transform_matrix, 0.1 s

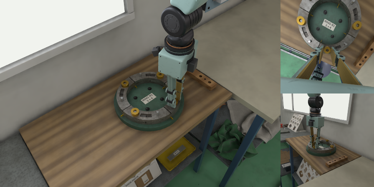R 102 -604 902, 0 0 -100, -95 -30 0, 31. Base. Camera 554 -224 1585, -41 -53 -74, -76 65 -5
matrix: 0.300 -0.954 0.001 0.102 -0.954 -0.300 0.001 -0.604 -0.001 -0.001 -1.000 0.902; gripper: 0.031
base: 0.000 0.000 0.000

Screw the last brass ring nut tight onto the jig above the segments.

matrix: 0.308 -0.951 0.000 0.103 -0.951 -0.308 0.001 -0.605 -0.001 -0.001 -1.000 0.902; gripper: 0.046
